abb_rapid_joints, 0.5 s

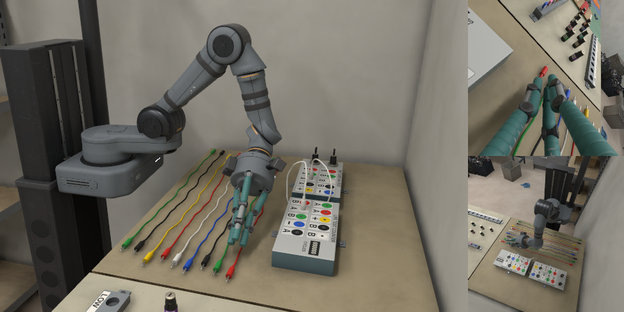R joints -12 16 35 130 -105 71 -126, 496 -247 867, -2 -87 -50, -2 -50 87, 14. Torso joints 640. Base. Camera 670 -971 1340, -23 90 -36, 97 25 1
MoveAbsJ [-11.5,15.9,35.4,130.1,-104.5,70.8,-125.7], vmax, fine, tool0;
g_MoveTo 13.8;
Set_torso [639.8];
Set_base [0.0,0.0,0.0];

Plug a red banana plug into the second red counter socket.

MoveAbsJ [-7.7,16.4,39.7,129.3,-110.3,69.5,-121.2], vmax, fine, tool0;
g_MoveTo 13.2;
